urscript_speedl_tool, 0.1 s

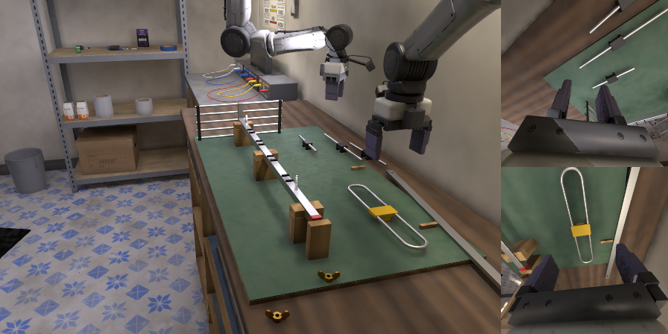R 295 289 722, 0 100 0, 96 0 27, 94. L 266 294 1199, 0 100 0, -49 0 -87, 42. Base. Camera 463, 0 41 91, 100 0 0

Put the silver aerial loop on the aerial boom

speedl(in_tool([-0.009, -0.013, 0.147, 0.00, -0.01, 0.09]), a=5) # right
rq_move(60) # right
speedl(in_tool([0.000, 0.000, 0.000, 0.00, 0.00, 0.00]), a=5) # left
rq_move(142) # left
set_base([0.000, 0.000, 0.00])
